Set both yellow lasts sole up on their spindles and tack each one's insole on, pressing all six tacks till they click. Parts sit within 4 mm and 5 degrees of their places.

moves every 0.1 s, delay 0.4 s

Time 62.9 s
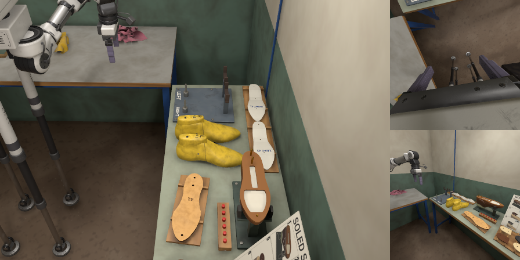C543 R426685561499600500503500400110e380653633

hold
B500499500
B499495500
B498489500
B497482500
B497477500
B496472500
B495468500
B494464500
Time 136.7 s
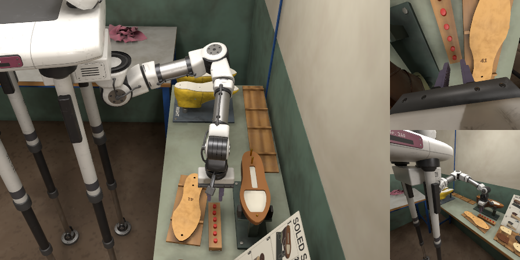C543 R518749434500600500400500503026e521668522

R500517500
R500515500e501504496
R500511499e501502496
R500507500e501503498
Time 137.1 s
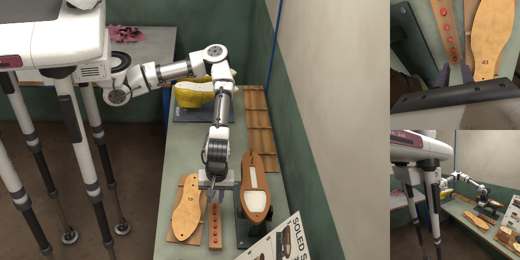C543 R519752434500600500400500503026e522670521

R500503500
hold
hold
R500500500500500500474
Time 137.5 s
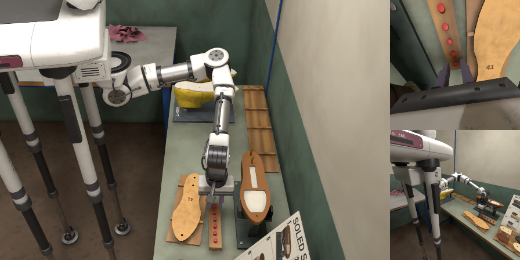C543 R519758434500600500400500503026e523672520

hold
hold
hold
hold
hold
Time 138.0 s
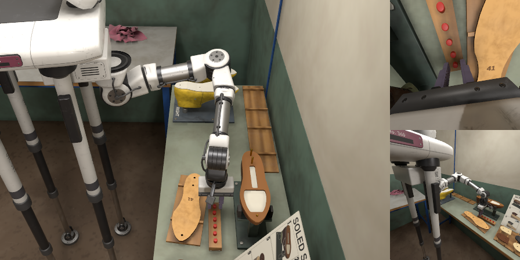C543 R519759434500600500400500503026e523673520

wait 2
R500495500
R500489500
R500480500
R499473501
R498469506e494481508
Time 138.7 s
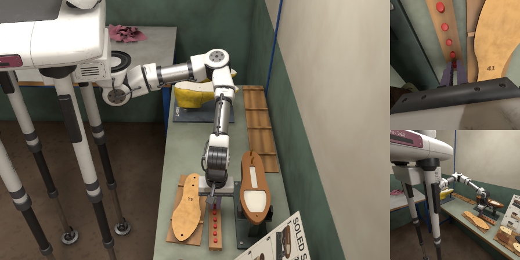C543 R519759434500600500400500503010e523673520

R496470514501500500500
R493474528
R490479543e484484543
R487483555e477484555
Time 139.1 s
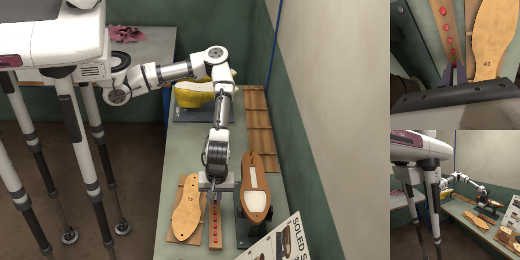C543 R519751434500600500400500503010e522670521

R485484561e471489562
R485484563e469507565
R487484562e464511564
R491485562e456506560
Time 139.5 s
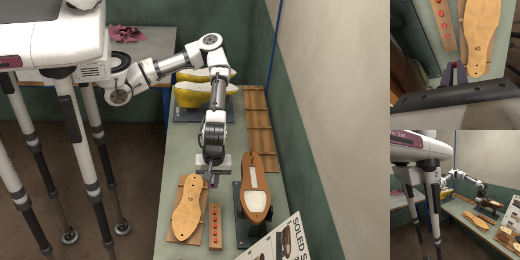C543 R516740444501600500400501503010e518662533

R493484562e449502555
R496483563e442502553
R498483565e437505548
R498484565501500501500e435507542
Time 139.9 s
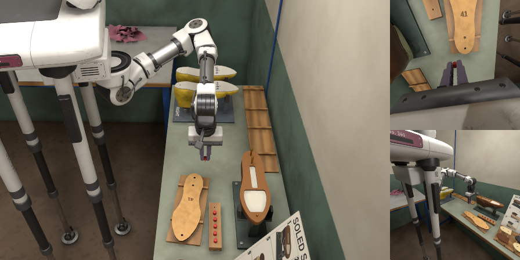C543 R511733470501600500400501503010e505662559

R496485563e436509534
R492486561e432503527
R488486561e429501521
R483487561e429506515
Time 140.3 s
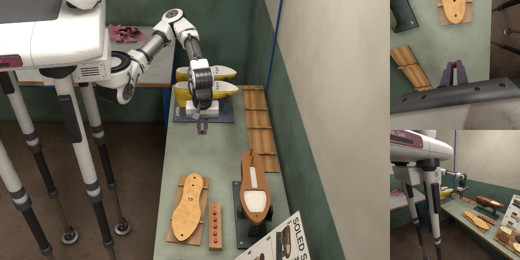C543 R509727495501600500400501503010e482663581

R479489559e431514510
R476493556e433517505
R475497554e437519500
R475499552e439511494
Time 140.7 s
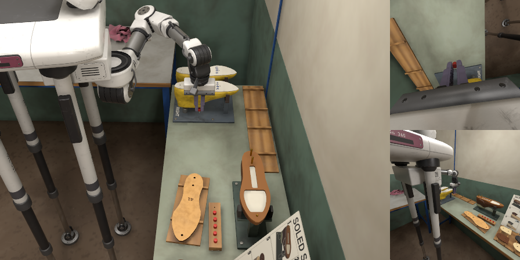C543 R506720521500600500400500503010e454666594

R475501549e443507490
R479504541e454494486
R484506532e466492487
R491506520e480496492
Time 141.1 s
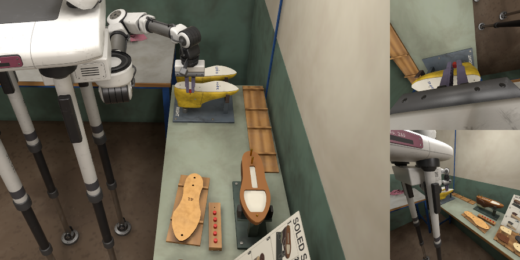C543 R497717544501600500400501503010e425672597

R496505511
hold
hold
hold
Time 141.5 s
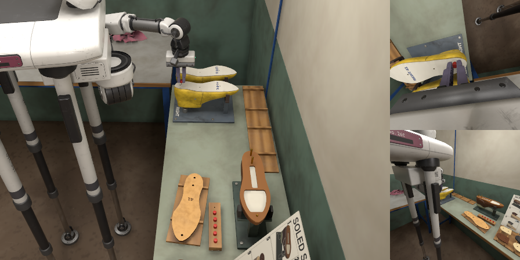C543 R489718562500600500400500503010e405672593

R500500501
R500502502
R500503502
R500504502
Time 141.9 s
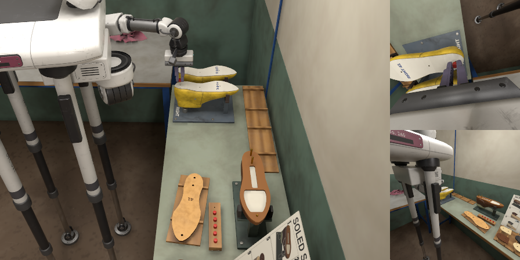C543 R488720565500600500400500503010e403673592

R500504502
R500505502
R500505501
R500505501
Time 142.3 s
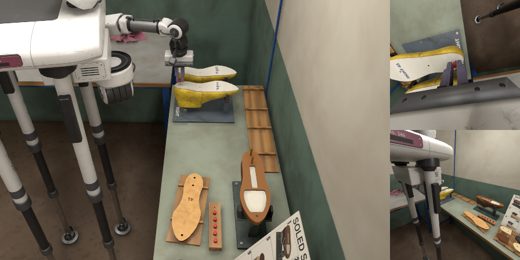C543 R488721565500600500400500503010e403673592

R500505500
R500506500
R500506500
R501505500
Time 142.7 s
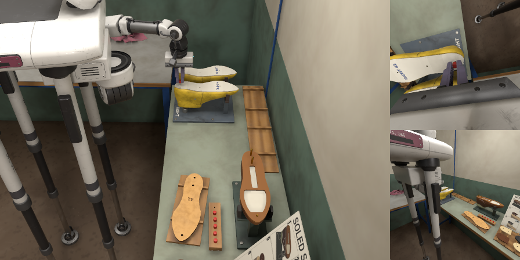C543 R488723566500600500400500503010e402675592

R501504500
R500504500
R500504500
hold
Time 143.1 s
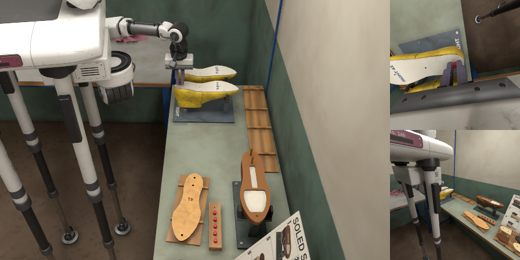C543 R488725566500600500400500503010e402676592

hold
R500500500
hold
hold
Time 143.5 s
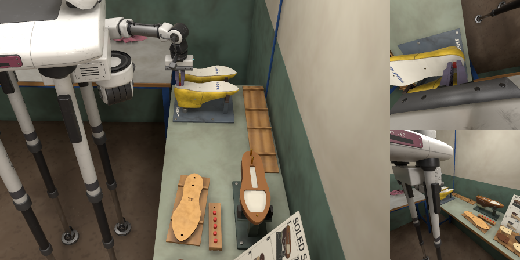C543 R488726566501600500400501503010e402677592

hold
R500500500500500500516
hold
hold
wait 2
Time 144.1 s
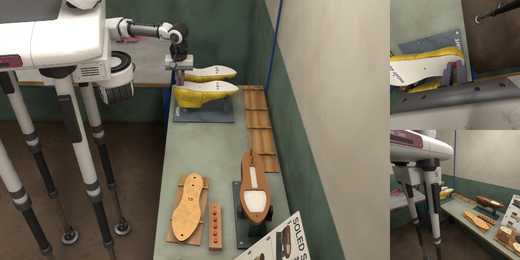C543 R488726566501600500400501503010e402677592

hold
hold
R500498500
R500495499
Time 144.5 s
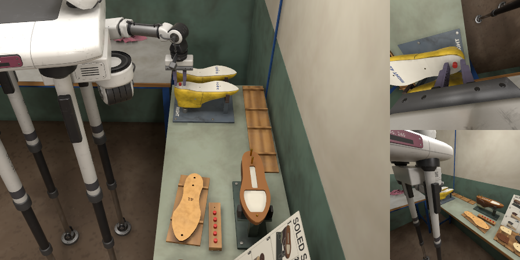C543 R488726566501600500400501503026e402677592

R503490492
R507486483
R515487469500500501500e531481507
R523491456e545478510
R528496447500500500500e557480510
R528499445e563480505
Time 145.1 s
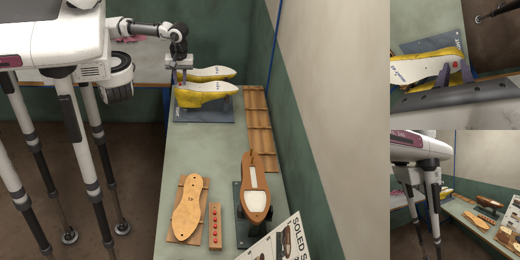C543 R488724565501600500400501503026e403676592

R526503444e565482501
R524506444e566484496
R521510444e567487491
R518512443e567488486
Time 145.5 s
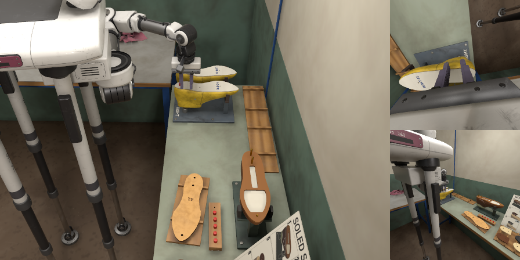C543 R496720548500600501400500503026e420668595

R513514442e565490481
R509515442
R505515441e567510475
R501515440499500499500e567515468
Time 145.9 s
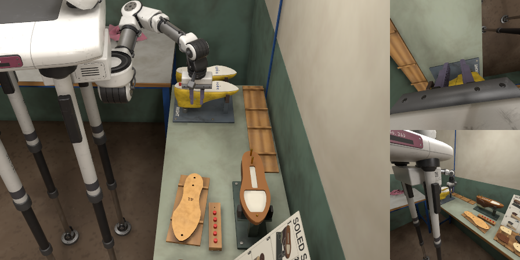C543 R506722525499600501400499503026e448661594

R500516439e563509461
R500517440e557501454
R502516441e553502449
R504516442e548504446
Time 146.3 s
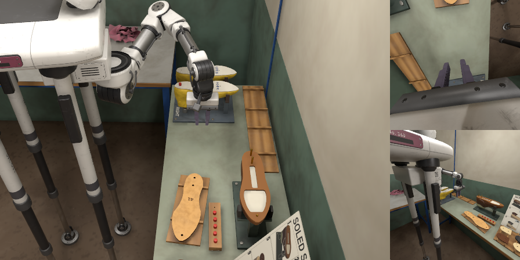C543 R509728501499600501400499503026e476659584

R507516442e543507443
R510516441e537508444
R512516441e532511442
R514516440e527513441
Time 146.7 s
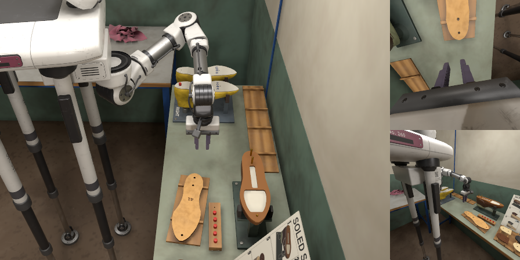C543 R509735477500600501400500503026e500661565

R514516442e521513443
R513515446e516515448
R510511458e510512460
R507507472e505507474
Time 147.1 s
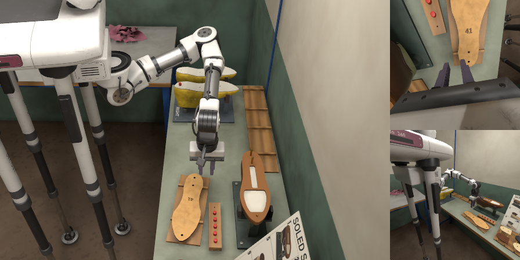C543 R513741453500600501400500503026e516664540

R504504486
hold
hold
hold
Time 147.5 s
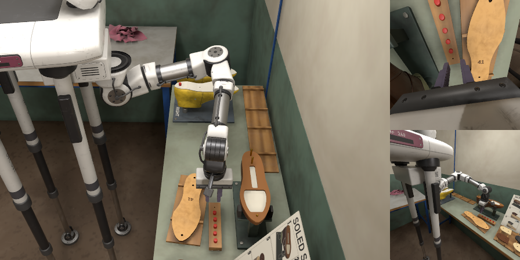C543 R517748431500600501400500503026e522670518

R500503500
R500508500499500500500
R501513500
R501517501
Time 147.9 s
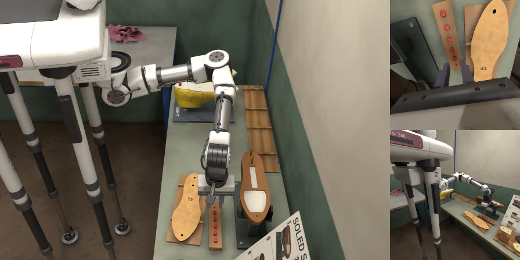C543 R518749427500600501400500503026e523671515

R501517501
R500515500
R500511500
R500507500
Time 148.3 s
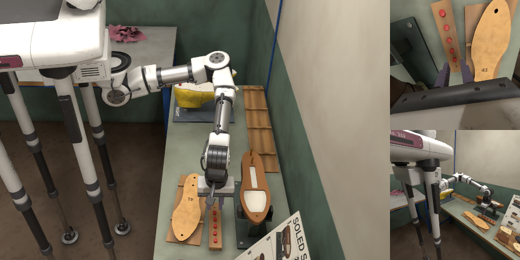C543 R518751427500600500400500503026e523673515

R500503500
hold
hold
R500500500500500500474
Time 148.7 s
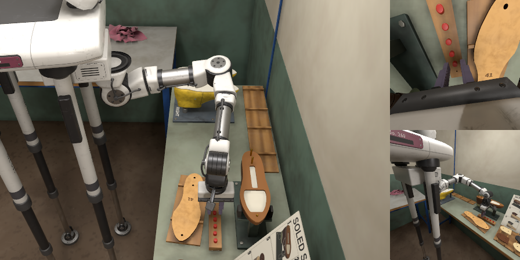C543 R518758427500600500400500503026e524677515

hold
hold
hold
hold
hold
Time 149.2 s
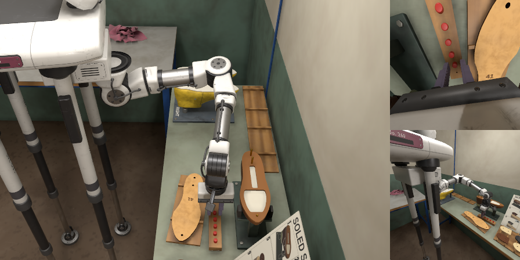C543 R518759427500600500400500503026e524677515

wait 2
R500495500e499493499
R500489500
R500480500
R500473501
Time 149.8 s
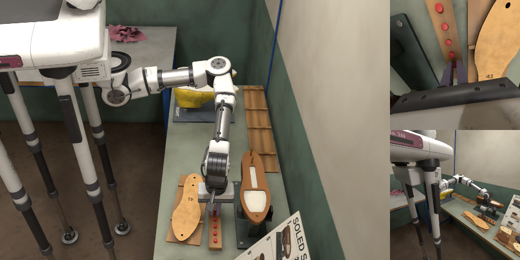C543 R518759427500600500400500503010e524677515

R501469506
R501470514e495482516
R502475530e492482531
R503480545e488486545
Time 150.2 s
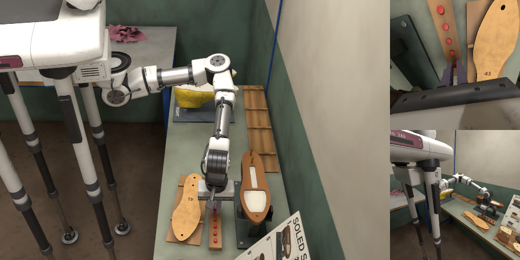C543 R518754427500600500400500503009e523674515

R505483557e482488557
R505483563e476490560
R505484564e471491560
R504485563e466492559
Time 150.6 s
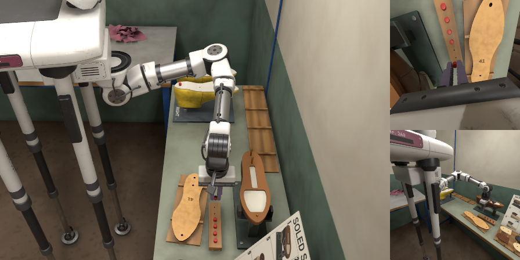C543 R519742433500600500400500503010e521667522

R504485563e462493555
R504484563e458496553
R505484563e456498547
R505484564e453500544
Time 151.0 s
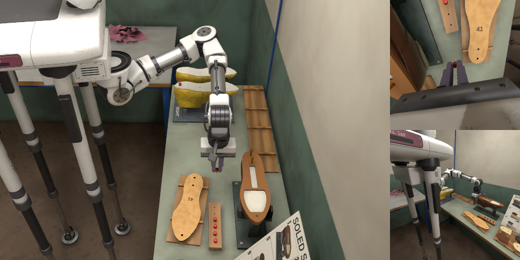C543 R521735458500600499400500503010e512663547

R504484564e451502540
R504484564501500500500e451502534
R505485562e453504529
R505485562e454503524
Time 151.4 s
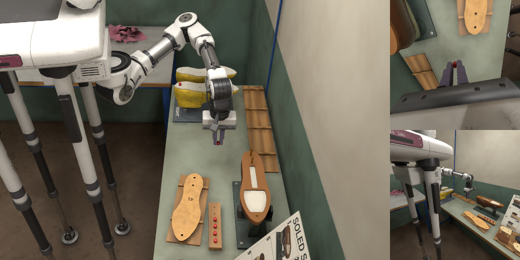C543 R523729484500600499400500503010e495661570

R505486563e456504520
R504488564e459505516
R504493563e465507512
R504497561e468508510
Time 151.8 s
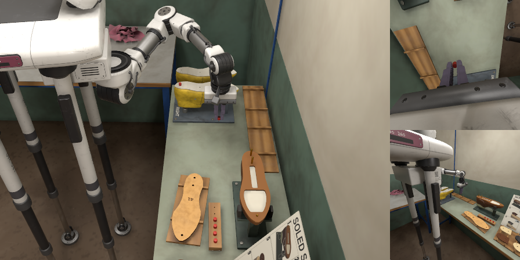C543 R526722510500600499400500503010e475662585

R505500558e473508508
R504502555e478508506
R503505545e483509505
R502507534e489507503
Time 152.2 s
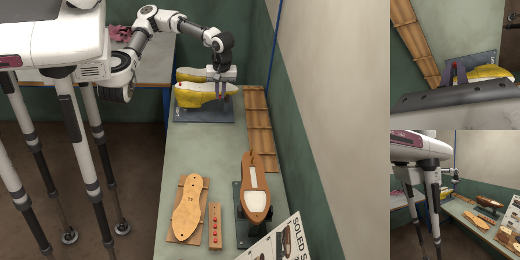C543 R528717536500600499400500503010e458665593

R502507521
R501506511
hold
R500501501
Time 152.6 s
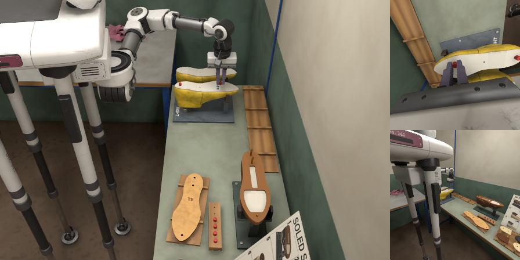C543 R530718558500600499400500503010e448669596

hold
hold
hold
R500502501
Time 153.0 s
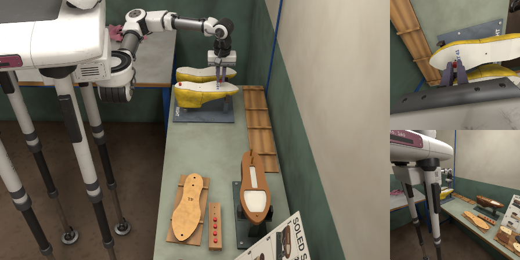C543 R530720564500600500400500503010e446670596

R500504501
R500505501
R500505501
R499505500
R499505500
R500505500
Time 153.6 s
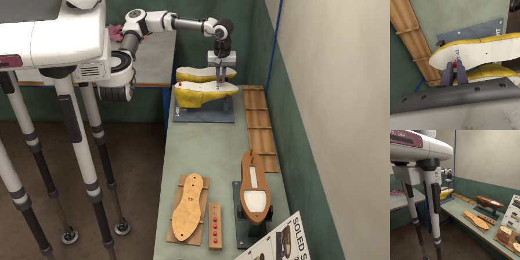C543 R530721564500600500400500503010e446671596

R501505500
R500506500
R500506500
R500505500
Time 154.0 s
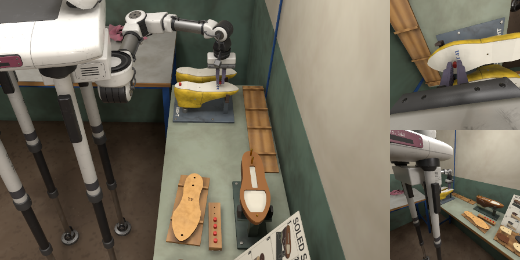C543 R530723564501600500400501503010e446672597

hold
R500502500
R500502500500500501500
hold
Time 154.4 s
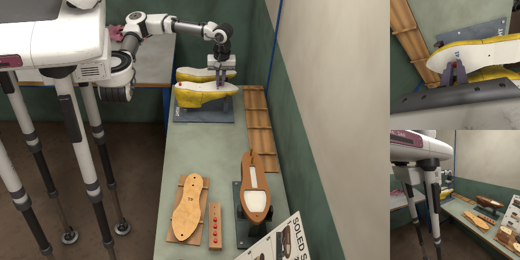C543 R530725564500600500400500503010e446673597

hold
R500500500
hold
hold
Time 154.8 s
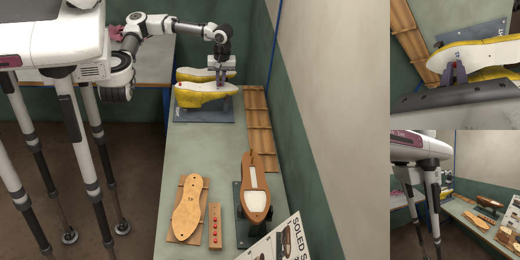C543 R530726564500600500400500503010e446674597

hold
R500500500500500499516
hold
R500500500500500500500
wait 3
R500499500
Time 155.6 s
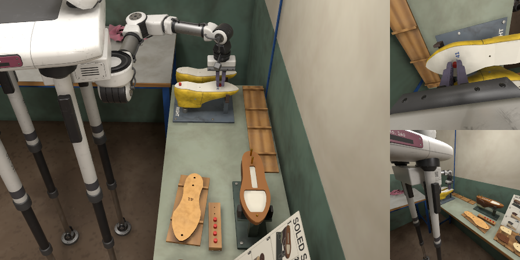C543 R530726564501600500400501503010e446674597

R500496500
R500492496
R499487487
R498486474
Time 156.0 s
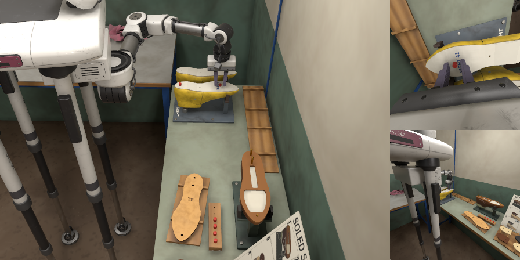C543 R530726564500600500400500503026e446674597

R497489459e515487495
R497494447e521488494
R496498439e528489492
R496501437e533492490
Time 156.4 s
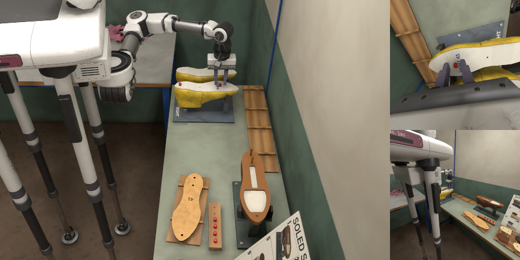C543 R530722561500600500400500503026e447672597

R496504438e536493488
R496509439e539494485
R496513439e542496482
R496515440e544497479
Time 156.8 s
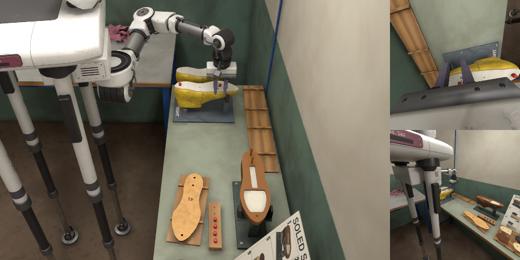C543 R528720539500600500400500503026e455668594

R497515442e545499476
R497515442e546500472
R496516442e546500467
R496516440e546501463
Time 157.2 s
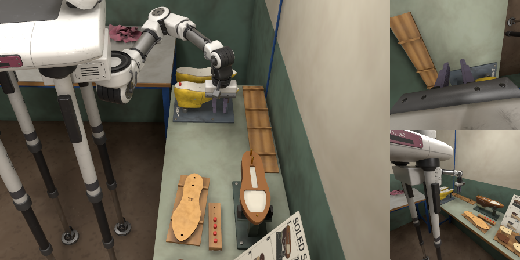C543 R526724514500600500400500503026e471665588

R497516440e545502458
R496516440e543504453
R496516440e540505450
R496515440e536506448
